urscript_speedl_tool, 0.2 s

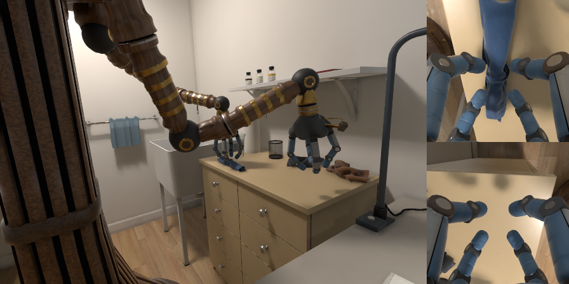R 331 235 716, 15 99 8, -96 12 27, 50, tips 0 -35 179, 35 0 179, 0 35 179, -35 0 179. L 67 292 1128, 9 100 5, 31 -7 95, 56, tips 0 38 179, 38 0 179, 0 -38 179, -38 0 179. Base. Camera 494, -1 18 98, 100 7 0

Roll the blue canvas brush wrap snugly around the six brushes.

speedl(in_tool([0.000, 0.000, 0.000, 0.00, 0.00, 0.00]), a=5) # right
rq_move(189) # right
set_thumb([0.000, 0.000, 0.000]) # right
set_index([0.000, 0.000, 0.000]) # right
set_middle([0.000, 0.000, 0.000]) # right
set_ring([0.000, 0.000, 0.000]) # right
speedl(in_tool([0.007, -0.008, 0.073, 0.00, 0.00, 0.00]), a=5) # left
rq_move(183) # left
set_thumb([0.000, 0.000, 0.000]) # left
set_index([0.000, 0.000, 0.000]) # left
set_middle([0.000, 0.000, 0.000]) # left
set_ring([0.000, 0.000, 0.000]) # left
set_base([0.000, 0.000, 0.00])
